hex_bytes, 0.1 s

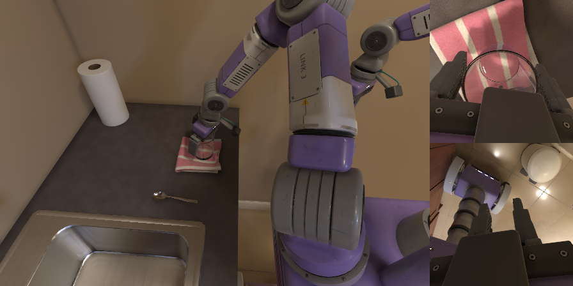R 371 441 521, -1 100 0, 81 0 58, 33. L -44 581 538, -21 97 14, 56 0 83, 94. Camera 638, 0 74 68, 100 0 0

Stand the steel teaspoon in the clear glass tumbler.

800800800800800800A5A8027FD7B1800800800000
